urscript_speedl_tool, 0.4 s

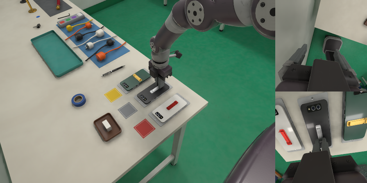R 49 632 560, 0 100 0, -62 0 78, 10. L -288 405 1, 0 100 0, 69 0 72, 94. Camera 662, -7 77 63, 100 8 0

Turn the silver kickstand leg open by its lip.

speedl(in_tool([0.017, -0.001, -0.042, 0.00, 0.00, 0.00]), a=5) # right
rq_move(234) # right
speedl(in_tool([0.000, 0.000, 0.000, 0.00, 0.00, 0.00]), a=5) # left
rq_move(0) # left
